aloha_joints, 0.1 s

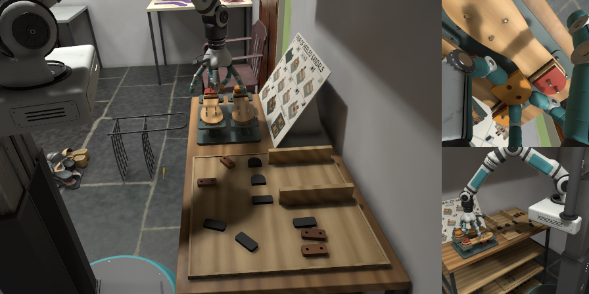R joints -35 50 90 0 39 -33, 537 338 937, 0 0 -100, 37 93 0, 38, tips 0 -29 132, 93 -30 143, 16 21 132, -15 21 132, -94 -31 143. Torso joints 815. Base. Camera 297 -762 1442, 17 81 -56, 97 -24 -4
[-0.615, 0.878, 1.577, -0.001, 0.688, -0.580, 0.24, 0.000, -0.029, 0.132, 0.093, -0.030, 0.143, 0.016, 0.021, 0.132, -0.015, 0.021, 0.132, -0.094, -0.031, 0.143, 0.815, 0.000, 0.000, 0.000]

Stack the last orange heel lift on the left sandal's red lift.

[-0.690, 0.928, 1.497, -0.002, 0.719, -0.619, 0.14, 0.000, -0.026, 0.130, 0.093, -0.030, 0.143, 0.014, 0.018, 0.131, -0.014, 0.018, 0.131, -0.095, -0.031, 0.142, 0.815, 0.000, 0.000, 0.000]
